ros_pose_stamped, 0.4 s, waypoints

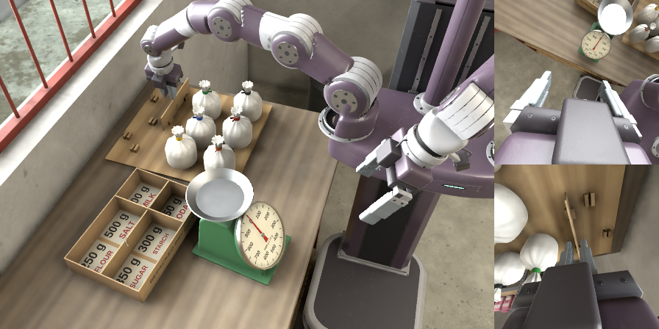R -82 -734 905, -21 -5 -98, -1 -100 6, 16. L 362 -115 1198, 10 -46 -88, -98 -22 0, 94. Base. Camera 921 -148 1862, -63 -21 -75, -31 95 -1
right_pose: {position: {x: -0.0822, y: -0.7337, z: 0.9047}, orientation: {x: 0.994, y: -0.007, z: -0.105, w: 0.028}}
right_gripper: {position: 0.0157}
left_pose: {position: {x: 0.3618, y: -0.1152, z: 1.1975}, orientation: {x: 0.758, y: -0.606, z: 0.187, w: 0.151}}
left_gripper: {position: 0.0940}
base: {forward: 0.0000, left: 0.0000, turn_left: 0.000}

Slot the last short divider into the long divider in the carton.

right_pose: {position: {x: -0.0827, y: -0.7337, z: 0.8643}, orientation: {x: 0.994, y: -0.011, z: -0.106, w: 0.027}}
left_pose: {position: {x: 0.3617, y: -0.1152, z: 1.1975}, orientation: {x: 0.758, y: -0.606, z: 0.187, w: 0.151}}
base: {forward: 0.0001, left: -0.0001, turn_left: 0.000}
